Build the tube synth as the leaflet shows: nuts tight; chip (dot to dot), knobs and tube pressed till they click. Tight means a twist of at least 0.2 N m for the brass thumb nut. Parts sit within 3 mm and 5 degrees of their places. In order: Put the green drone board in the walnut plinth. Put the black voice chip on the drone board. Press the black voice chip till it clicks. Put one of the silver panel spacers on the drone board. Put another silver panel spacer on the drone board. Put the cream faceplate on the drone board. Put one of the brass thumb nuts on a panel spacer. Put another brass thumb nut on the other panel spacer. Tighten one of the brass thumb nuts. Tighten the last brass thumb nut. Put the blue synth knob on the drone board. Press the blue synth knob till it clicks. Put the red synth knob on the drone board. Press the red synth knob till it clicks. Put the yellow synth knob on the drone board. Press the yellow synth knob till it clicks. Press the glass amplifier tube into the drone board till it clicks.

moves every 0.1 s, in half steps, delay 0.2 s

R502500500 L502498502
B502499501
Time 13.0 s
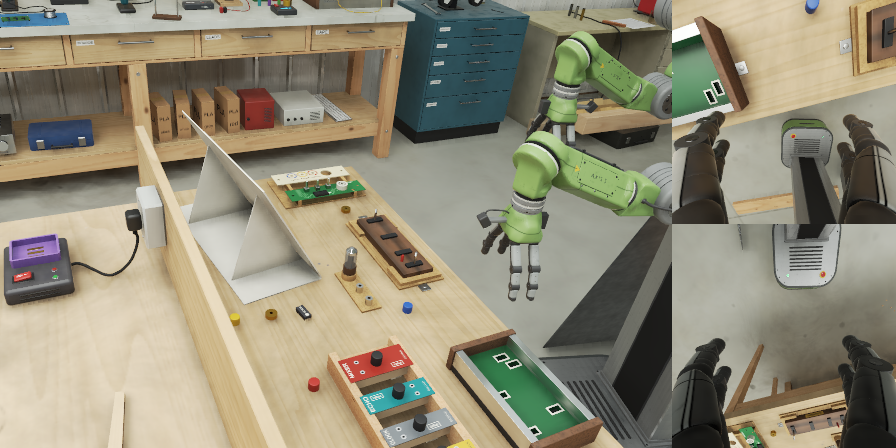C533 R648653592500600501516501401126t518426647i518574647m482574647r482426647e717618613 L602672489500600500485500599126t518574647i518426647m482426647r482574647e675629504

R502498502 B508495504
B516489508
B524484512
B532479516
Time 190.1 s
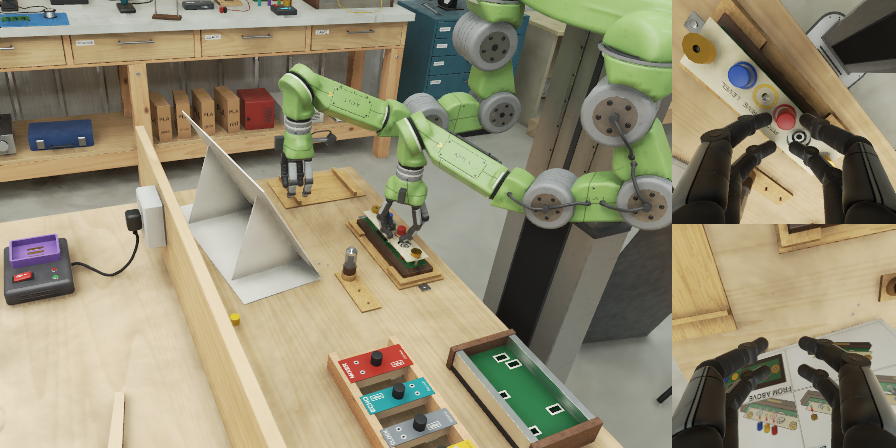C533 R492675562500600500529500404033t518476646i518524647m482524647r482476647e564631578 L554688542500600500594500465030t518524646i518478647m482482646r482516646e620636502

L506470499
L506468499
L504482499
hold
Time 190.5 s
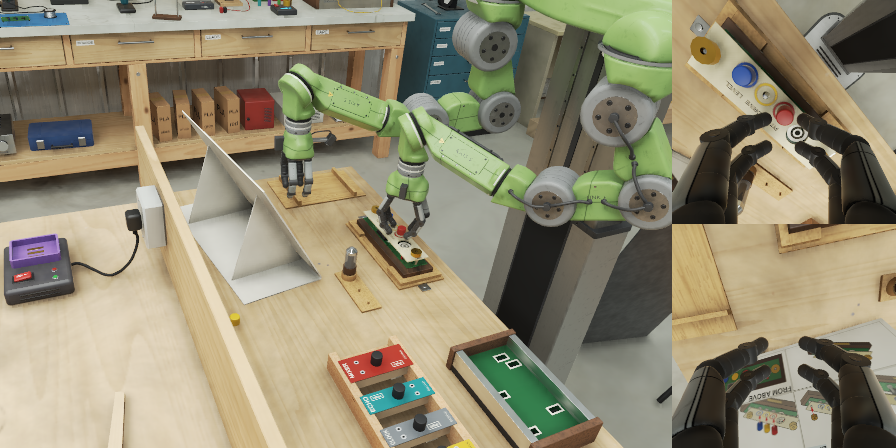C533 R492675562500600500529500404033t518476646i518524647m482524647r482476647e564631578 L555686542500600500594500465027t518521646i518478646m482479646r482521646e620635502

hold
Lt500498500i500503500m500502500r500498500
Lt500495500i500505500m500504500r500496500
L502498500m500504500r500496500
Lt500495500i500505500m500505500r500496500
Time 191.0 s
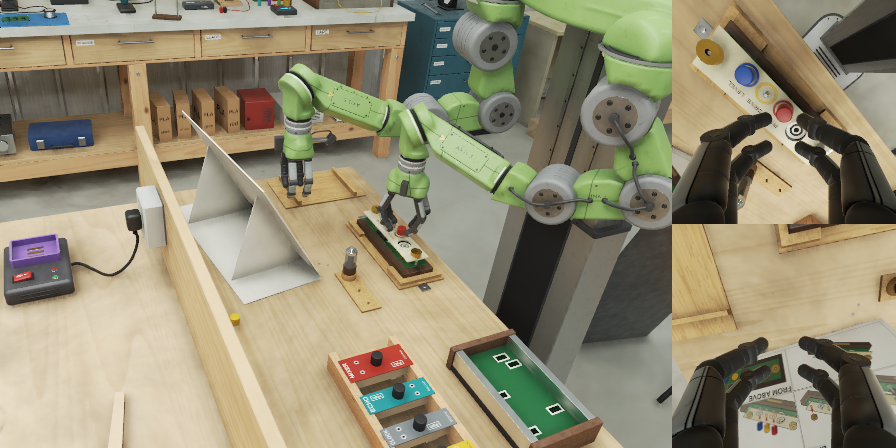C533 R492675562500600500529500404033t518476646i518524647m482524647r482476647e564631578 L555684542500600500594500465025t518520646i518479647m482479646r482521646e620634502

Lt500495500i500505500m500505500r500496500
Li500505500r500496500
Lt500495500i500505500m500505500r500496500
Lt500496500i500505500m500505500r500496500
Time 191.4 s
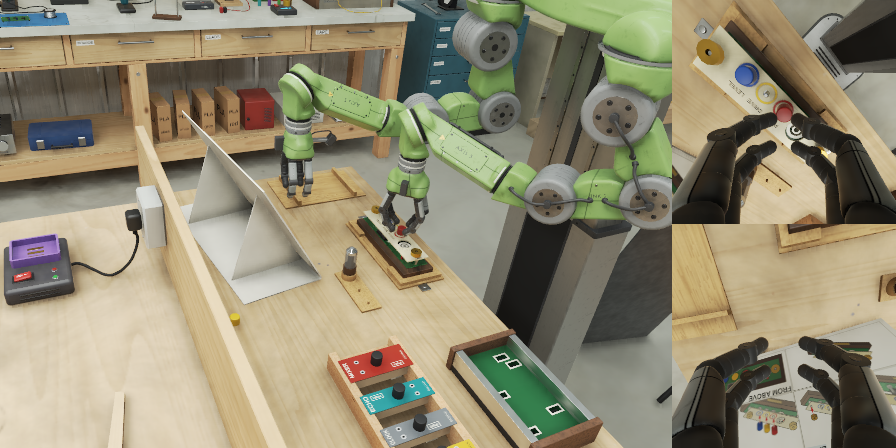C533 R492675562500600500529500404033t518476646i518524647m482524647r482476647e564631578 L555683542500600500594500465012t518514646i518485647m482485646r482516646e620634502

Lt500495500i500505500m500505500r500496500
Lt500495500i500505500m500505500r500495500
Lt500495500i500505500m500505500r500495500
Li500505500m500505500r500495500
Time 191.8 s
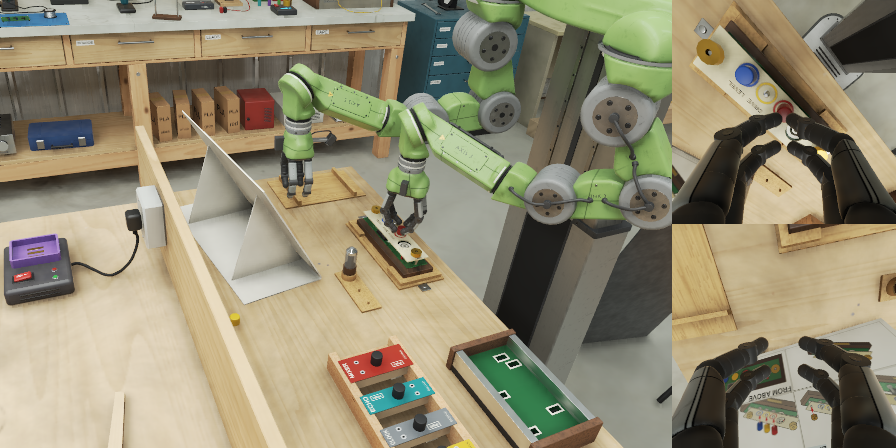C533 R492675562500600500529500404033t518476646i518524647m482524647r482476647e564631578 L555683542500600500594500465001t518508646i518491647m482490647r482511646e620634502

L502500500m500504500r500495500
L502508500t500496498i500506497m500504498r500496498
L502518500t500495498i500507497m500506498r500494498
L504522499t500494498i500507497m500506497r500495497
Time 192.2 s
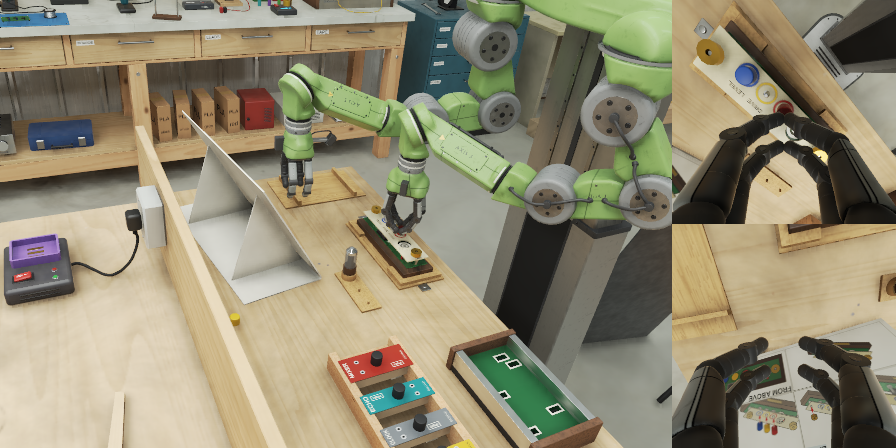C533 R492675562500600500529500404033t518476646i518524647m482524647r482476647e564631578 L555684542500600500594500465000t518506647i518493648m482494647r482507647e620634502

L506526497t500489496i500514494m500513494r500487494
L504528497t500477487i500531480m500530480r500470481
Lt500467477i500544464m500543465r500458466
Lt500467476i500545462m500543463r500457464
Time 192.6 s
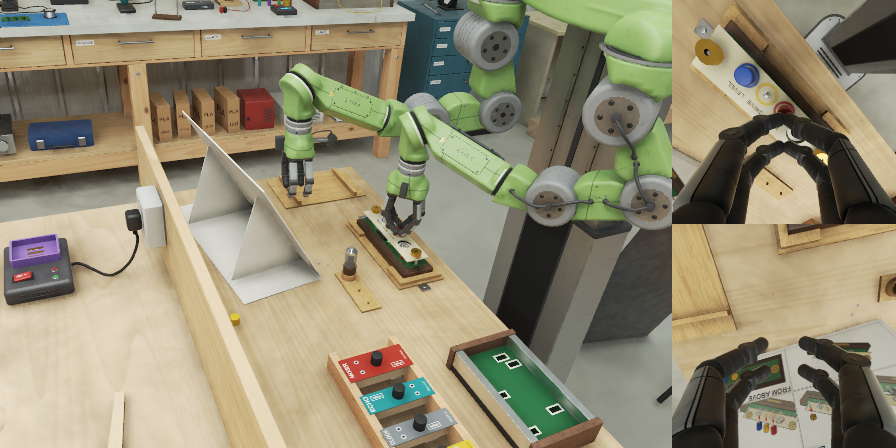C533 R492675562500600500529500404033t518476646i518524647m482524647r482476647e564631578 L555685542499600501594501465000t518505647i518494647m482495646r482506646e620635502

Li500544463
L504520497t500469478i500544465m500541465r500458466
L504500497t500479486i500532477m500530477r500469478
L504478497496498499500t500501498i500506495m500504495r500495495e496498503
